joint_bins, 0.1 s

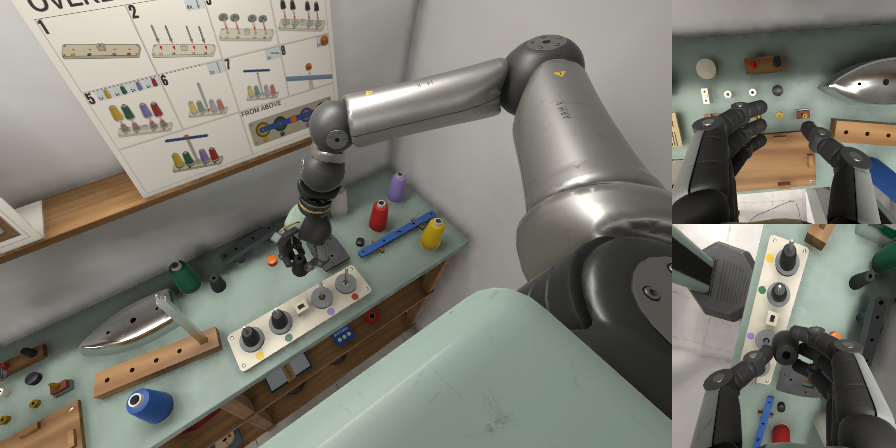R joints 95 51 -108 117 -62 5 134, 453 -165 192, -2 28 -96, 93 36 8, 27, tips 0 -21 144, 23 15 145, 0 24 147, -23 16 145. L joints 95 69 -115 97 -53 -6 -162, 561 440 151, 29 -4 -95, -14 -99 0, 39, tips 0 29 145, 23 -28 146, 0 -28 146, -23 -28 147. Torso joints 832. Base. Camera 119 -40 753, 53 -34 -78, -54 -84 0

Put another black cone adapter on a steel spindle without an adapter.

127 132 121 129 133 125 123 24 128 128 128 128 128 128 128 128 128 128 128 128 128 128 128 128 128 128 128 81 128 128 128 128 128 128 128 128 128 128 128 128 127 128 128 128
